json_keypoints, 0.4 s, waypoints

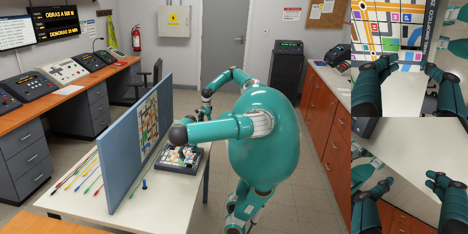R 308 -283 119, 1 0 -100, 69 -72 0, 68, tips 0 -43 146, 12 42 146, -12 42 147. L 341 75 80, 1 0 -100, -100 0 -1, 44, tips 0 31 145, 12 -30 146, -12 -30 147. Base. Camera 85 1243 910, 25 -87 -43, -96 -27 -1
{"right": {"points": [307.7, -283.8, 238.8, 278.2, -251.6, 118.7, 338.6, -315.1, 118.8], "thumb": [0.0, -42.8, 145.7], "index": [11.5, 42.0, 146.2], "middle": [-11.5, 41.9, 146.9]}, "left": {"points": [340.0, 75.0, 200.2, 309.3, 75.3, 79.9, 373.0, 75.0, 80.5], "thumb": [0.0, 30.8, 145.3], "index": [11.5, -30.0, 146.5], "middle": [-11.5, -30.0, 146.5]}, "base": [0.0, 0.0, 0.000]}

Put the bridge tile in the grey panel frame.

{"right": {"points": [307.8, -283.3, 238.3, 277.9, -250.7, 118.3, 339.0, -314.9, 118.4], "thumb": [0.0, -42.7, 145.8], "index": [11.5, 42.5, 146.1], "middle": [-11.5, 41.8, 147.0]}, "left": {"points": [338.9, 73.9, 174.0, 315.6, 74.2, 53.7, 364.4, 74.0, 54.2], "thumb": [0.0, 17.1, 142.1], "index": [11.5, -19.1, 144.4], "middle": [-11.5, -19.1, 144.5]}, "base": [0.2, 0.5, -0.001]}
